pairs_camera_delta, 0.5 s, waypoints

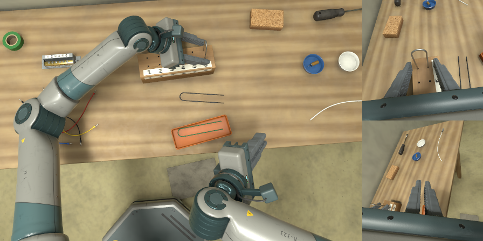R 188 49 696, 53 -44 73, 22 90 38, 9. L 68 -211 900, 70 0 71, 15 98 -14, 53. Camera 956, 0 -14 -99

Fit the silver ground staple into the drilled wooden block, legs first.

R: position x=+0 y=+0 z=+0 grip=+1 | L: position x=-23 y=-1 z=-25
